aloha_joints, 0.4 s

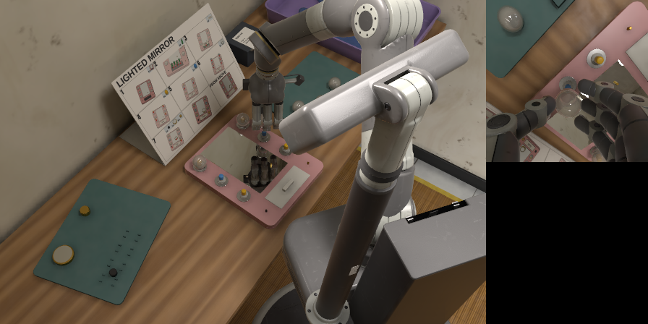R joints 19 31 32 111 -36 52 -154, 562 67 120, 0 1 -100, -97 24 0, 35, tips 0 -28 175, 30 23 177, 0 30 178, -30 23 177. Torso joints 734. Base. Camera -357 431 1270, 55 -18 -81, -31 -95 0
[0.323, 0.548, 0.551, 1.930, -0.627, 0.900, -2.692, 0.23, 0.000, -0.028, 0.175, 0.030, 0.023, 0.177, 0.000, 0.030, 0.178, -0.030, 0.023, 0.177, 0.734, 0.000, 0.000, 0.000]

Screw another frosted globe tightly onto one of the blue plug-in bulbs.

[0.295, 0.611, 0.517, 1.939, -0.654, 0.821, -2.631, 0.13, 0.000, -0.021, 0.173, 0.030, 0.022, 0.177, 0.000, 0.020, 0.176, -0.030, 0.021, 0.177, 0.734, 0.000, 0.000, 0.000]
